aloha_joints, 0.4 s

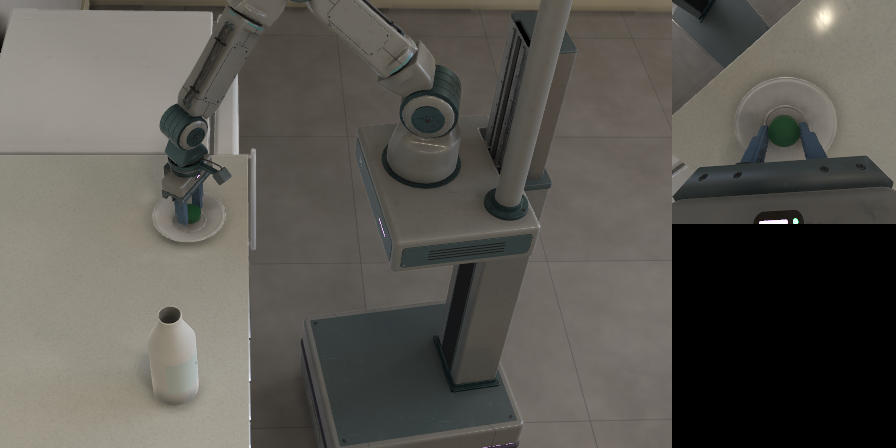R joints 21 41 31 109 -32 40 -111, 544 26 34, -1 0 -100, 63 78 -1, 43. Torso joints 603. Camera 640 1512 1545, -18 -67 -72, -98 20 6
[0.362, 0.716, 0.544, 1.899, -0.566, 0.694, -1.939, 0.39, 0.603]

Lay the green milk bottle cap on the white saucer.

[0.350, 0.738, 0.530, 1.892, -0.578, 0.679, -1.930, 0.30, 0.603]
